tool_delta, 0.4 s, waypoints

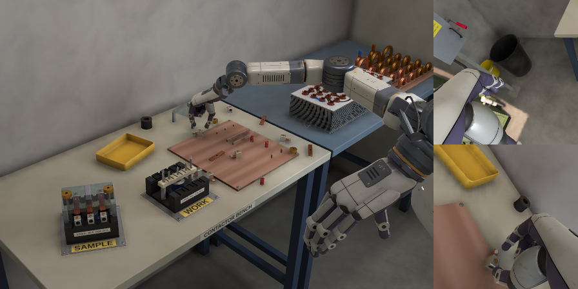R -30 857 1564, -4 100 1, -97 -4 22, 16, tips 15 25 124, 15 69 126, 6 44 74, -10 40 66, -22 39 59. L 212 514 602, 0 100 0, 99 0 17, 96, tips 15 12 123, 21 -106 124, 4 -106 125, -13 -107 122, -28 -104 102. Base. Camera 904, 2 51 86, 100 -3 0

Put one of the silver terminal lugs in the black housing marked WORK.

R501499522500500501494t501502500i499497500m500500500r499500500l500500500 L500500500 B500500500
